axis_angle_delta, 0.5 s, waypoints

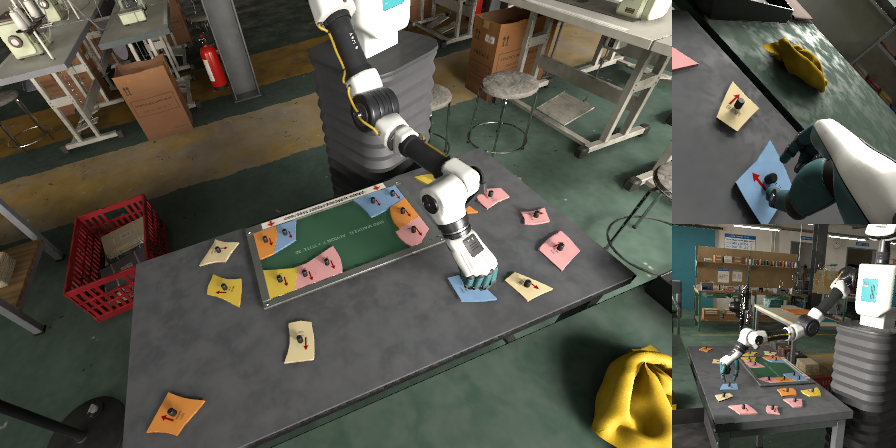R 623 -332 43, 0 0 -100, 100 -9 0, 19, tips 15 23 125, 15 70 125, 7 44 74, -10 40 66, -22 39 60. Base. Camera 819 -797 737, -58 37 -72, 64 76 -13

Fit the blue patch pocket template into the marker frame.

position: -0.1 -0.2 -1.4; rotation: -0.24 -0.07 0.97 0.5; gripper: 1.1; thumb: 0.0 0.6 0.0; index: 0.0 -0.6 0.0; middle: 0.0 0.0 -0.1; ring: 0.0 0.0 0.0; little: 0.0 0.0 0.0
base: 0.0 0.0 0.0
